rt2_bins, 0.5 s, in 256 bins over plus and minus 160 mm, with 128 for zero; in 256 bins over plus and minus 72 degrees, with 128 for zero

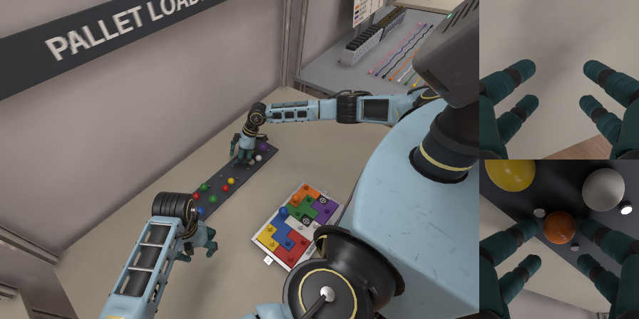R 589 -107 892, 21 37 -91, -86 51 0, 34, tips 19 -25 131, 19 25 131, -19 25 131, -19 -25 131. L 375 263 1009, 0 0 -100, -58 -81 0, 40, tips 18 28 131, 19 -28 131, -19 -28 131, -19 28 131. Base. Camera 92 326 1651, 49 -43 -76, -73 -68 -8

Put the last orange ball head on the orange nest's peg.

0 128 128 128 128 128 128 208 128 133 128 128 124 128 128 120 128 128 135 128 128 128 128 128 128 128 164 128 128 128 128 128 128 128 128 128 128 128 128 128 128 128
